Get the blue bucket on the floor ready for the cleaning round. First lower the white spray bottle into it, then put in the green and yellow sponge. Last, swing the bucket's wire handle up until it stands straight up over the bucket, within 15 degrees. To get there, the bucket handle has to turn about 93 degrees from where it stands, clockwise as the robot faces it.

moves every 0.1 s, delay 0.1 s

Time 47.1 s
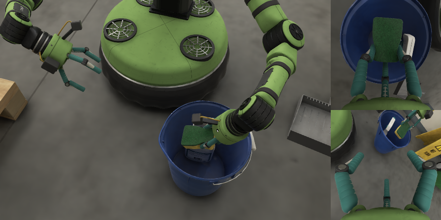C557 R451666390579560484546426452101e388653463 L535695353469593520468470590051e583646405

L510501494498499496500
hold
hold
hold
L499507501500499500500
L498516501500497499500
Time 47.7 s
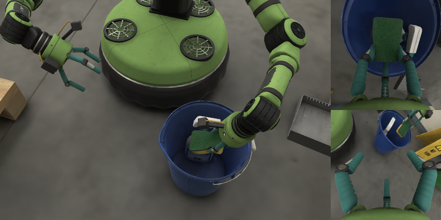C557 R451666390579560484547426452101e388653463 L539696351473595517466474590051e583645405

L496532502500494499500
L495545503500492498500
L494555504500490498500e494518507
L493560504500489497500
L494561504499489497500
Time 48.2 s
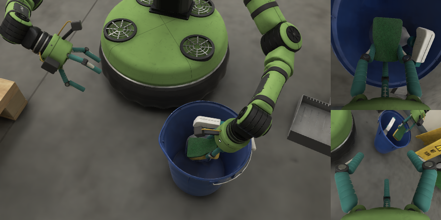C557 R451666390579560484547426452101e388653463 L538708352474595515458474587051e582650407

L493561504499489497500
L494561504499489497500
L493561504500488497500
L494559504500488497500
L494555503500488496500
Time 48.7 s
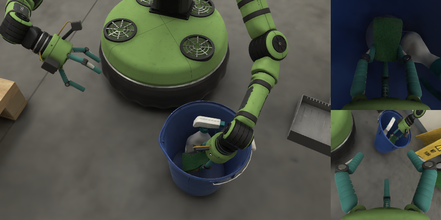C557 R451666390579560484547426452101e388653463 L535733353475596511444476580051e575659409

L495548503499489496500
L496539502499490497500
L497528502499492498500
L498518501500494498500
L499510501500496499500
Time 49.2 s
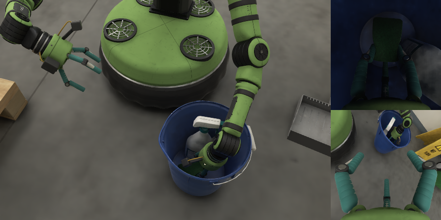C557 R451666390579560484547426451101e388653463 L533752354478597508432479570051e565665410

L500504500
hold
hold
L500500500500500500539
hold
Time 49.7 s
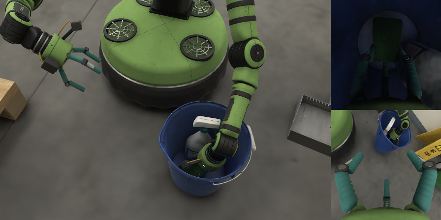C557 R451666390579560484547426452101e388653463 L533754355478597507429479568051e563666410

hold
hold
hold
hold
L500498499
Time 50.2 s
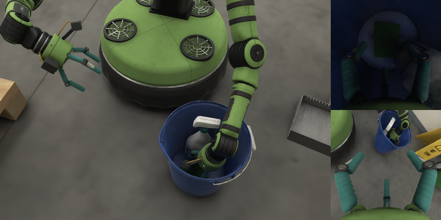C557 R451666390579560484546426452101e388653463 L533754355478597507429479568090e563666410

L501491499500502500500
L502479498499504501500
L505461498499508503500e532488500
L506445497500511504500
L508433497500514505500
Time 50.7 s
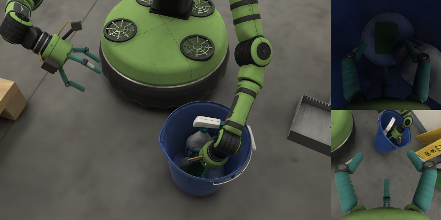C557 R451666390579560484546426452101e388653463 L533747354477597507433479571090e567664410

L508427497500515505500
L509425496500515505500
L508425496500515505500
L509427497500515506500
L511431497499515506500
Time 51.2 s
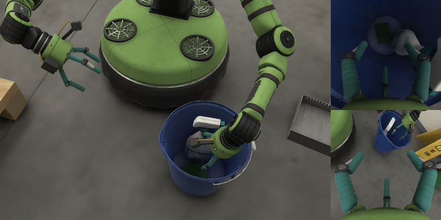C557 R451666390579560484546426452101e388653463 L537718352473596511450476583090e581655409

L515440499497515507500e522475500
L520451501494515508497
L527465504490514510500
L532476506487514512500
L536486508485513513500
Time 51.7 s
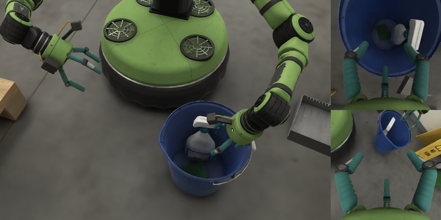C557 R451666390579560484546426452101e388653463 L544697353466593510471479593087e591645410

L538491509483513514497
L539494509482512514500
L539495510482512514500
L538496510482512514500
L537498510482512514497
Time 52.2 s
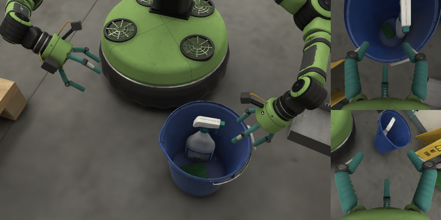C557 R451666390579560484546426452101e388653463 L560693357449586496490499600084e607639424

L534503509482512514500
L531508508482513513500
L527514508481513513500
L523519508481512513497
L519525508482512513500
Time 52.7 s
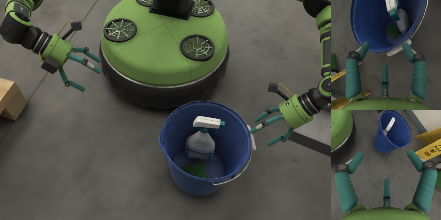C557 R451666390579560484546426452101e388653463 L572696360432572487506523597079e614634434

L515529507483512513500
L511527506485510511500
L507522505489508509500
L503513503
L501507502497502502500
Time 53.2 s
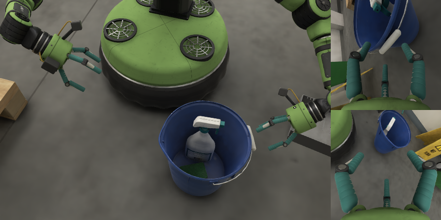C557 R451666390579560484546426452101e388653463 L578705363419556483513545589078e611646436

hold
hold
L500500500
hold
L499501499
L495503499
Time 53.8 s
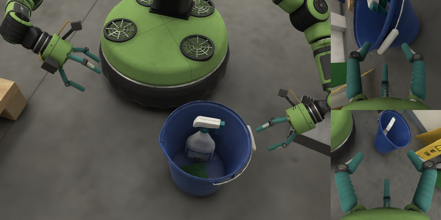C557 R451666390579560484546426452101e388653463 L578707363419555483513546588078e610648436

L490507498
L483511496
L479513495
L476514495
L480507496
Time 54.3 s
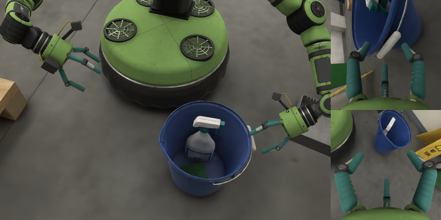C557 R451666390579560484547426451101e388653463 L573710362419555483513546588078e608650435

L487494497
L494481498
L499472499
L499468500e514476503
L498467500
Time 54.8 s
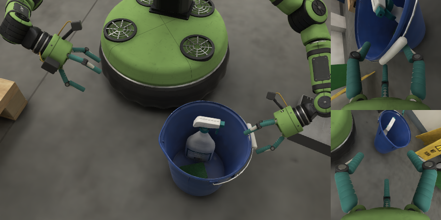C557 R451666390579560484546426452101e388653463 L568706361419556483513546588078e609649435

L495467500500501499500
L489468500500501498500
L480468500501501496482
L470468502502501493500
L463467503502501490461
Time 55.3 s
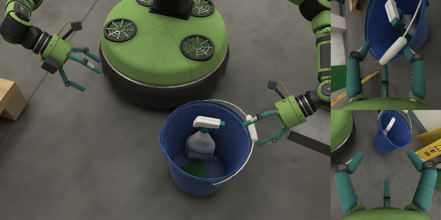C557 R451666390579560484546426452101e388653463 L565693361420558484516545588074e614639436

L459465504502501489500
L456466503502502488490
L453470501503502488500
L453476498503502489500
L455483496502501490500
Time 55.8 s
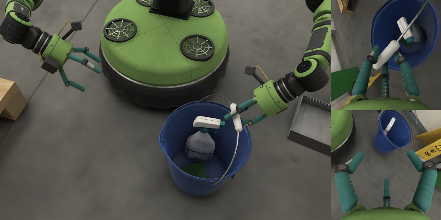C557 R451666390579560484547426451101e388653463 L547680362431571488525539589035e615631434

L461489496501500492500
L469494497501500494500
L479497498501500496500
hold
L495499499
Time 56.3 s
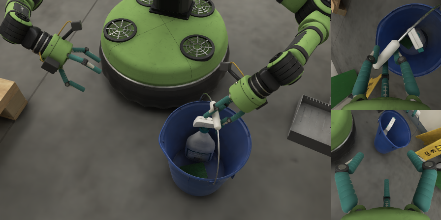C557 R451666390579560484547426452101e388653463 L534676361438578490529534589035e608638425

hold
hold
hold
L500500500500500500532
hold
hold
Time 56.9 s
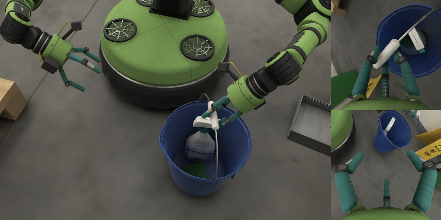C557 R451666390579560484546426452101e388653463 L533676360438578490529534589038e607639424

hold
L501499500500500500505
L505494501
L511486502500500500513
L522472504
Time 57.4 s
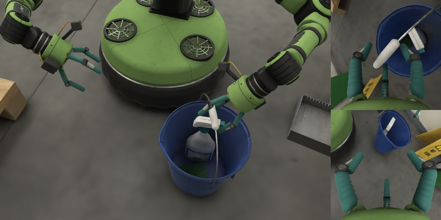C557 R451666390579560484546426451101e388653463 L534675361438578490529534589072e607639424

L531460505500500500517
L538451506
L539450506500500500508
L533458505
L524469504
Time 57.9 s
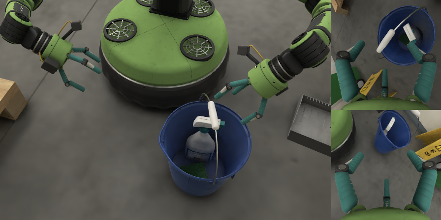C557 R451666390579560484546426452101e388653463 L545661362439578490529534589101e613628429

L514482502
hold
hold
hold
hold
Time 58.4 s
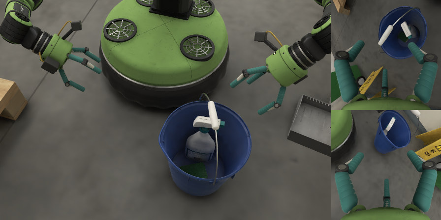C557 R451666390579560484546426452101e388653463 L552652363439578490529534589102e615623431

hold
hold
hold
hold
hold
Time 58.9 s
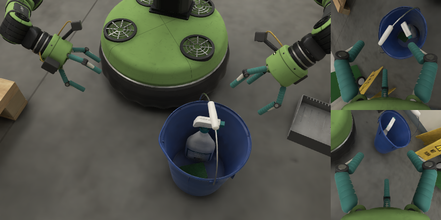C557 R451666390579560484547426452101e388653463 L552652363439578490529534589102e615623431

hold
hold
hold
hold
hold
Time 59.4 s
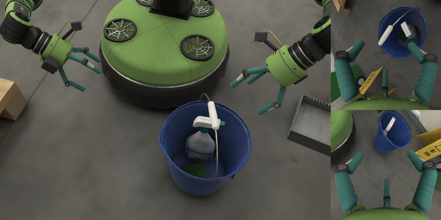C557 R451666390579560484547426452101e388653463 L552652363439578490529534589102e615623431

done
